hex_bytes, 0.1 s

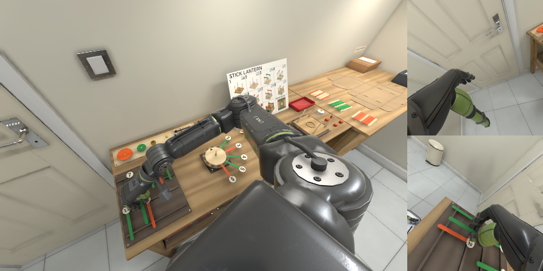R -219 553 177, -5 100 -2, -89 -5 -46, 5, tips 15 35 125, 24 55 125, 7 56 125, -10 41 57, -22 40 52. L -569 262 -173, 0 100 0, 66 0 -75, 96, tips 15 12 123, 21 -106 124, 4 -106 125, -13 -107 122, -28 -104 102. Base. Head -41 48. Camera 606, 0 74 67, 100 0 0

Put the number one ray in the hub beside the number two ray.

7686CF7E97F47D1831FFF8008008008008008008008008007F480D7F48008008008058007FE800800800000800800800800800800800800800800800800800800800800800800800800
